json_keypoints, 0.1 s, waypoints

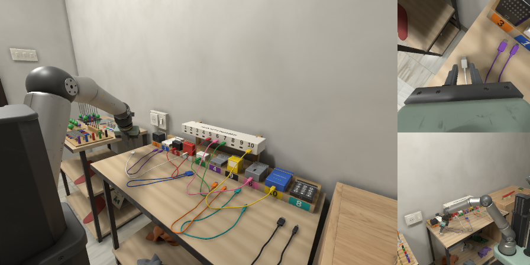R 448 -469 52, 26 -27 -93, -74 -68 0, 28. Base. Camera -393 -30 423, 62 -72 -31, -76 -65 2
{"arm": {"points": [417.5, -436.2, 163.3, 465.8, -452.7, 52.1, 430.6, -485.0, 51.9]}, "base": [0.0, 0.0, 0.000]}

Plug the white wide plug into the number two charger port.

{"arm": {"points": [420.3, -437.3, 153.3, 468.8, -453.7, 42.2, 433.6, -486.0, 41.9]}, "base": [0.2, 0.0, 0.000]}
